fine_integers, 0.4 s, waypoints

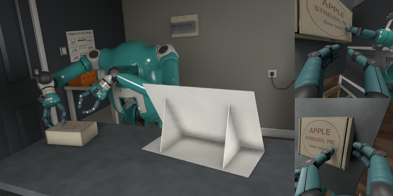R 557 -187 71, 31 37 -88, 22 -93 -31, 46, tips 0 -33 146, 12 31 147, -12 30 147. L 466 -95 117, 42 -64 -65, 0 -71 70, 18, tips 0 18 146, 12 -18 147, -12 -17 146. Base. Camera 1510 636 471, -91 -33 -26, -32 94 -9
55701,-18716,7118,-27362,-2268,-4946,4600,0,-3256,14560,1152,3068,14669,-1151,3039,14675,46587,-9514,11660,23165,2081,5078,1816,0,1791,14555,1151,-1779,14688,-1152,-1692,14647,0,0,0

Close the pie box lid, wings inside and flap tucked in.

55679,-18720,6060,-27570,-2380,-4859,4449,0,-3075,14505,1151,3089,14667,-1152,3058,14672,45856,-6839,13279,23187,2069,5041,1819,0,1818,14564,1151,-1712,14689,-1152,-1682,14635,7,16,0
